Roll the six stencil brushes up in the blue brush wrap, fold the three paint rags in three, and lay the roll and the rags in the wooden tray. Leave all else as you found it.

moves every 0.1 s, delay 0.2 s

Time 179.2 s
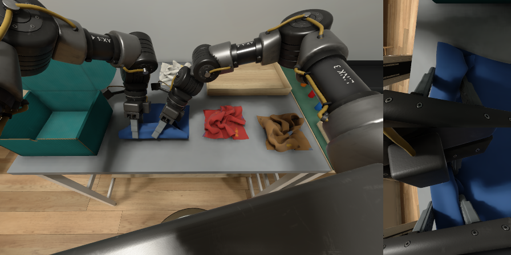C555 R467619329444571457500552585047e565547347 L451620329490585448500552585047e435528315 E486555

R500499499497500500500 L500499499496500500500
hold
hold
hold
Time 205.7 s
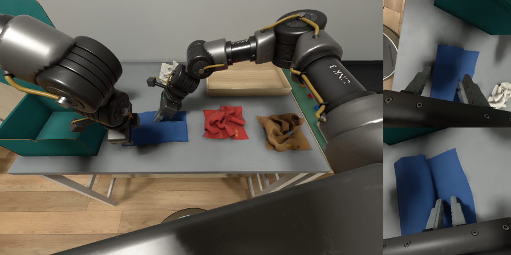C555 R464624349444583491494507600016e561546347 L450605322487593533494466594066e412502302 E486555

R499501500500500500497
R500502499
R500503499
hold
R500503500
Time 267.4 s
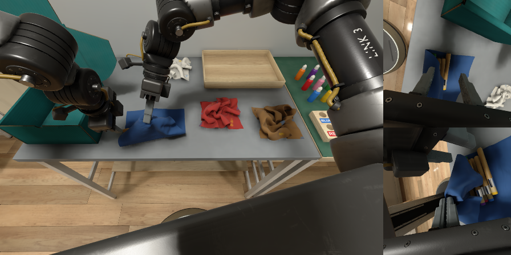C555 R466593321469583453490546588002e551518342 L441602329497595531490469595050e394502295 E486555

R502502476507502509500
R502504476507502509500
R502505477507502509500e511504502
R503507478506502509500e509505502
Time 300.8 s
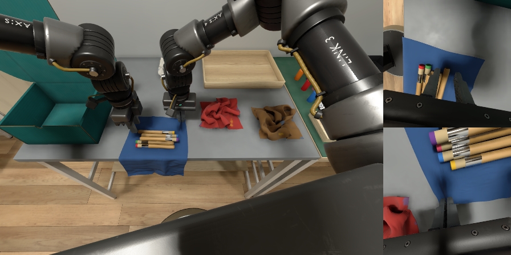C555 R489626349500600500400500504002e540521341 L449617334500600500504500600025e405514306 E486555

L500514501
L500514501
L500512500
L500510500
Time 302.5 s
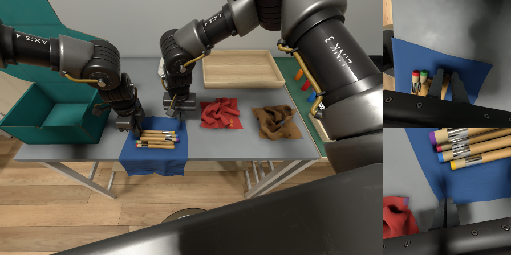C555 R489626349500600500400500504002e540521341 L449625334500600500504500600014e405521308 E486555

hold
L500500500
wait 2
L500496500e503495499
L500492500e501491497
L500490498
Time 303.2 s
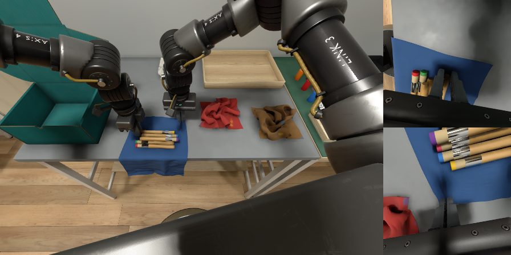C555 R489626349500600500400500504002e540521341 L449625334500600500504500600014e405520308 E486555

L499491495
L499494492
L499498491
L500500491
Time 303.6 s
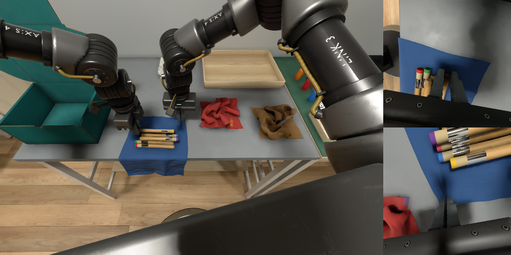C555 R489626349500600500400500504002e540520341 L449621332500600500504500600014e404517307 E486555

L500501492
L500502494
L500503496
hold
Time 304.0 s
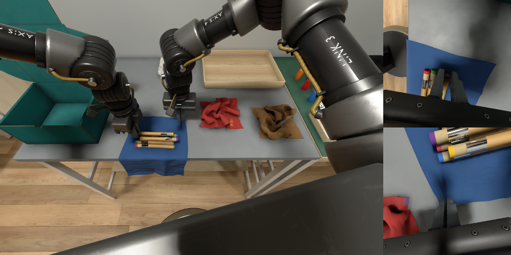C555 R489626349500600500400500504002e540520341 L449621329500600500504500600014e403517306 E486555

hold
hold
hold
hold
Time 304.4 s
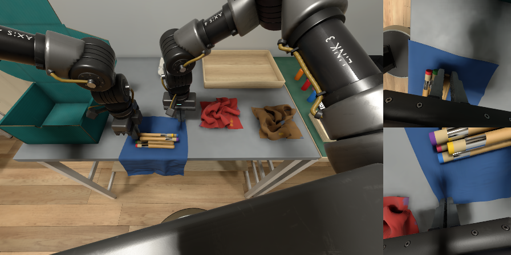C555 R489626349500600500400500504002e540520341 L449622329500600500504500600014e403517306 E486555

hold
L500500500500500500520
hold
hold
hold
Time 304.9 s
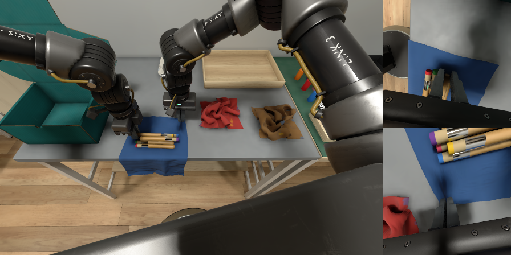C555 R489626349500600500400500504002e540520341 L449622329500600500504500600014e403517306 E486555

hold
hold
L500499501
L499493501
L498487501500501500500
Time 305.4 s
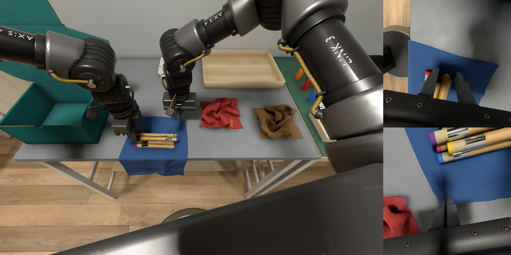C555 R489626349500600500400500504002e540520341 L449622329500600500504500600034e403517306 E486555

L497482501500504500500
L498482502501508500500
L498488504501513500500
L499495505502516500500e503490497
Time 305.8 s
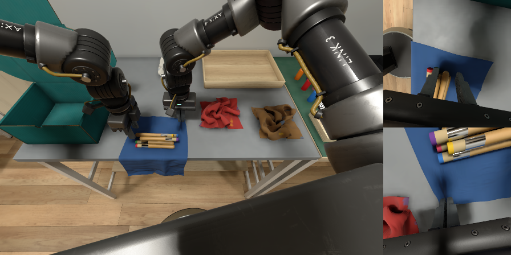C555 R489626349500600500400500504002e540520341 L448615329500600500510500600034e402512304 E486555

L499499506502518500500e504493499
L500499506502519501500e503496500
L500499506502520501500e502498500
L500499506503520501500e503497499
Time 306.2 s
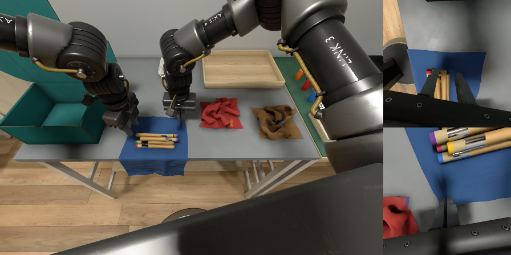C555 R489626349500600500400500504002e540521341 L448614331500600503533497594034e403510303 E486555

L500499506503520501500e502496499
L500499505502519501500e502497499
L500499506502519501500e502496499
L500500506502519501500
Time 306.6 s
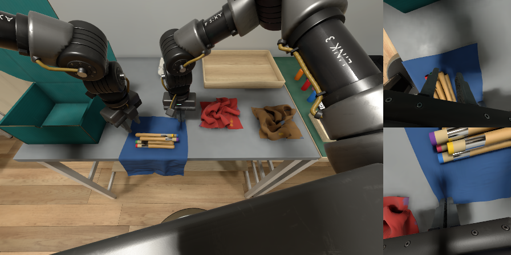C555 R489626349500600500400500504002e540521341 L448614333500600506558495581034e404509303 E486555

L500499506502519501500
L500499505502520502500
L500499506503520502500
L500499506503519502500
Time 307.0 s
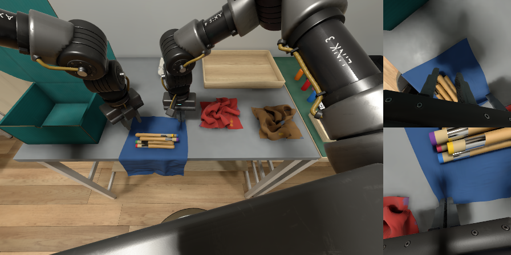C555 R489626349500600500400500504002e540521341 L448613336500600509578494563034e405507303 E486555

L500499505502518502500
L500500505502517502500e499502501
L500500506502517502500e496507502
L500501508502516502500
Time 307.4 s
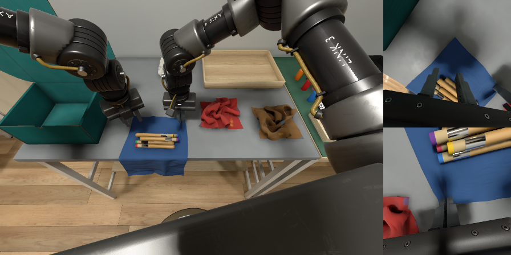C555 R489626349500600500400500504002e540521341 L448613338500599512591495541034e405507303 E486555

L500504511501514502500
L499507515500513502500
L499508517500513502500
L500508518500512501500
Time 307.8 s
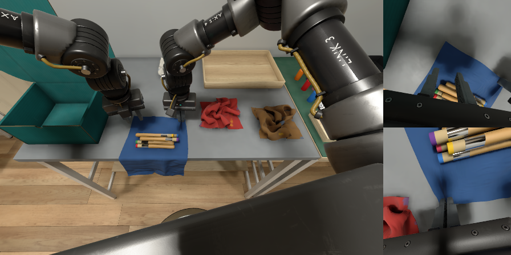C555 R489626349500600500400500504002e540521341 L448614342500599513598497521034e406510304 E486555

L500508517500511501500e503512506
L499508516500510501500e500515506
L499509514501509501500e502514506
L500510512501507501500e504512506
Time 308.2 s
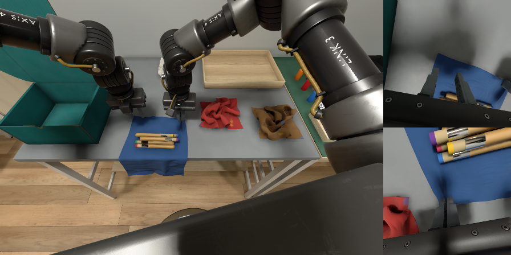C555 R489626349500600500400500504002e540520341 L448617349501599513600499505034e407514307 E486555

L500513509500505501500e505509505
L500514506500503501500e504510505
L500513503
L500511502
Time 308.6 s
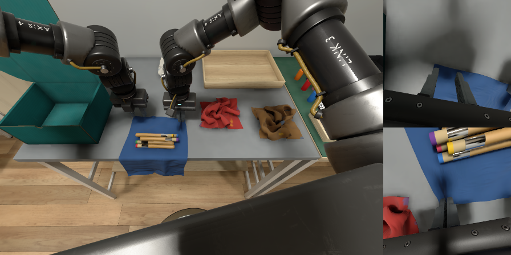C555 R489626349500600500400500504002e540521341 L448622352500599513600500497034e409518309 E486555

L500509501
L500507501
hold
hold
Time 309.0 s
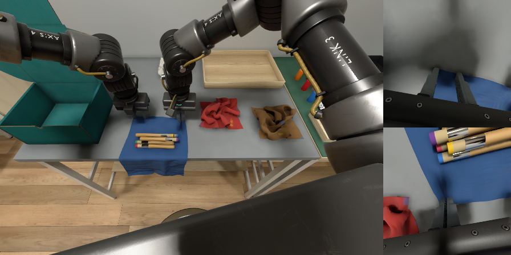C555 R489626349500600500400500504002e540521341 L448626353500599514600500497034e409521310 E486555

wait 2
L500503500500500500497
L501503501500500500508
hold
L502503500500500499497
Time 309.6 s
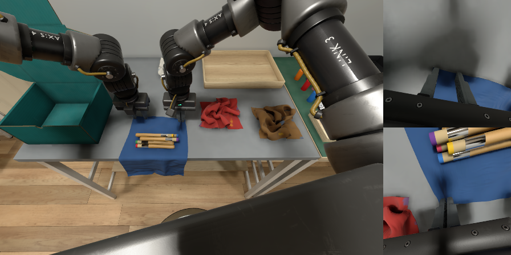C555 R489626349500600500400500504002e540521341 L448626353500599514600501497031e410521310 E486555

hold
L502503500
hold
L502503500500500500497
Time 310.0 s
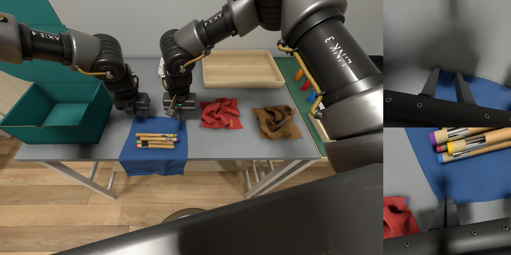C555 R489626349500600500400500504002e540521341 L448626353500599514600500497028e409521310 E486555

L502503500
L502503500500501500497
L502503500
L502503500499500500497
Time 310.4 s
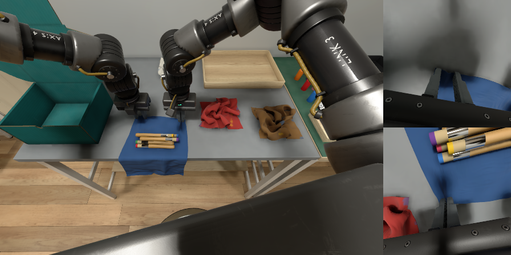C555 R489626349500600500400500504002e540521341 L449626353500599514600500497023e410521310 E486555

hold
L502503500500500499497
L502503500
L502503500500500500497
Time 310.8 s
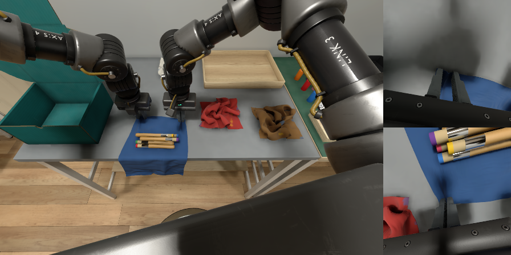C555 R489626349500600500400500504002e540521341 L449626353500599514600501496017e410521310 E486555

hold
L502503500500500500497
hold
L501503500500500499497
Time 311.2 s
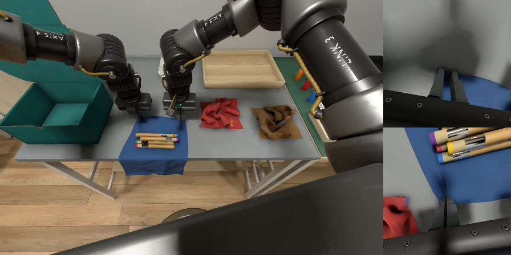C555 R489626349500600500400500504002e540521341 L450626353500599514600501496011e411521311 E486555

L502503500
L502503500499500500497
hold
L501503500
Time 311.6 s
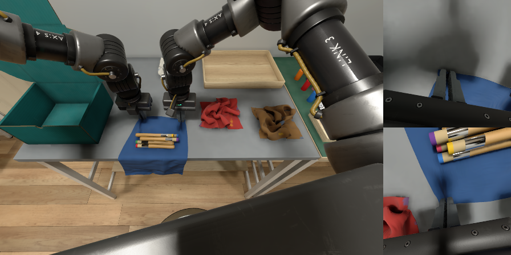C555 R489626349500600500400500504002e540521341 L450626353500599514600500496002e411522311 E486555

L501503500
hold
L501503500
hold
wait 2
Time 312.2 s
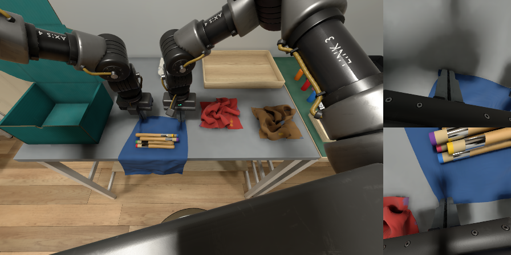C555 R489626349500600500400500504002e540521341 L451626353500599514600501496002e412522311 E486555

R500502500500500500505 L500503500500500499497
hold
hold
L501503500500500500505
hold
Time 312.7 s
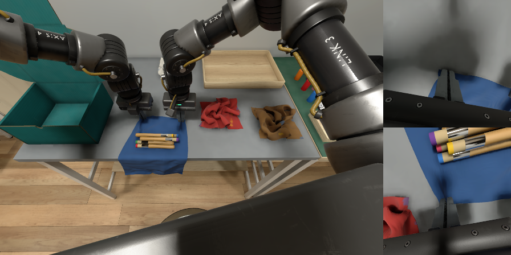C555 R489626349500600500400500504002e540521341 L451626353501599514600500496002e411522311 E486555

hold
hold
R500501500501501500500
R500501500502501501500 L500502500
R500500501503501502500 L499501500500501501500
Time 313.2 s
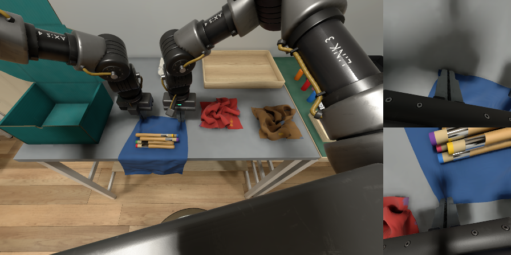C555 R489626349500600500400500504002e540521341 L451626353500599514600500496002e412522311 E486555

R501499501504501503500
R501498502505502504500 L499499501500502502500
R500497503506502504500e506493499 L499498502
R500496504507502505500 L500497504501502502500
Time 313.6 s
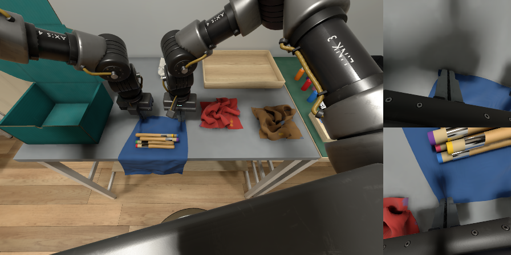C555 R489626349497600505400497505002e542520341 L451626353500599514600501495002e412521311 E486555

R501496506508502506500 L500497506502502502500
R502497510508501506500 L502497511503502503500
R503498515507501506500e520507506 L503498515504501503500
R504499518507501507500e524513507 L504499519505501504500e509509505
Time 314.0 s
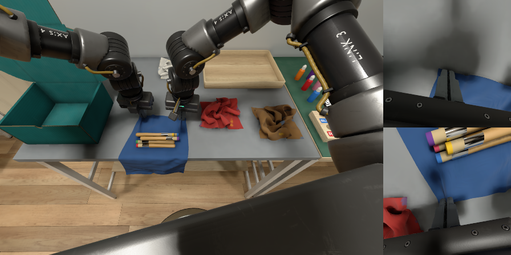C555 R490624351490598515401489507002e546518342 L451625355497599516600504492002e415520311 E486555

R504499519507500507500e526513507 L504499521506501504500
R504500519507500506500e520508504 L504499521507501504500
R504499519507500506500e519506503 L503499521507500503500
R504499518506500505500e515504502 L504500521506501503500
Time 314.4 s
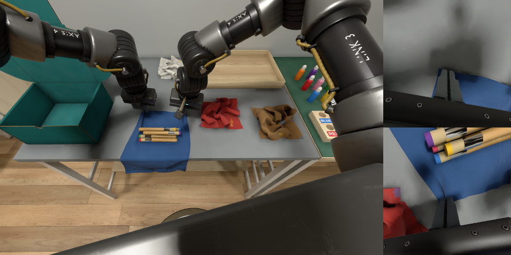C555 R491624358481595524402479506002e555522344 L452624362493597522599510491002e419523312 E486555

R504499519505500504500 L504499522506501502500
R505500519505501502500 L506499522506501501500
R505500518505502501500 L505500521506501501500
R504499518505502501500 L505500520505502501500e508510503
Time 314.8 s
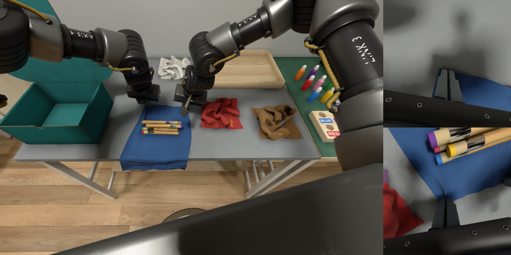C555 R493623366476592532404473505002e560524344 L454624371490595531599514491002e424525314 E486555

R504499518505502501500 L505500520505502501500e505513503
R505500519505501500500e507507502 L505499521505501500500e505512503
R505500519505501500500e509512503 L505500521504501500500
R506500519504502500500e510510502 L506500521504502500500
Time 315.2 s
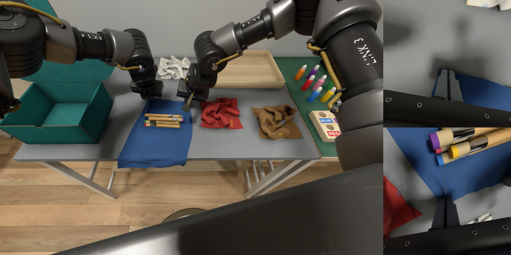C555 R495623373476589539404472505002e562525345 L456623379489592537598515490002e427529315 E486555

R506500518503502500500 L506500521503502500500e510513503
R505499518503501500500 L506499520503502499500e506515503
R504499518502501500500 L505500520
R504500516502501500500 L504500518502502499500
